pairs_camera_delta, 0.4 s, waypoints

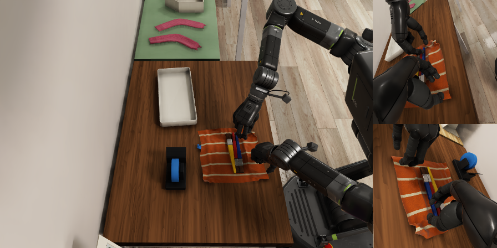R 227 34 1360, 2 67 74, -65 57 -50, 19, tips 15 31 124, 24 65 125, 6 65 125, -10 40 64, -21 39 58. L 277 144 1255, 1 68 74, 31 70 -65, 30, tips 15 -25 124, 23 -70 125, 7 -70 125, -10 -40 66, -22 -39 60. Base. Camera 1078, -1 -68 -74

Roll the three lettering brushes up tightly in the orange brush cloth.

R: position x=+28 y=-28 z=+21 rotation rx=-0.8 ry=-19.1 rz=-20.7 grip=+5 thumb thumb_x=+0 thumb_y=-4 thumb_z=+1 index index_x=+0 index_y=+2 index_z=+0 middle middle_x=+0 middle_y=+2 middle_z=+0 ring ring_x=+0 ring_y=+0 ring_z=+2 little little_x=+0 little_y=+0 little_z=+2 | L: position x=+0 y=-1 z=+1 rotation rx=+0.0 ry=+0.0 rz=+0.0 grip=-1 thumb thumb_x=+0 thumb_y=+0 thumb_z=+0 index index_x=+0 index_y=+0 index_z=+0 middle middle_x=+0 middle_y=+0 middle_z=+0 ring ring_x=+0 ring_y=+0 ring_z=+0 little little_x=+0 little_y=+0 little_z=+0 | base forward=+0 left=+0 turn_left=+0.0
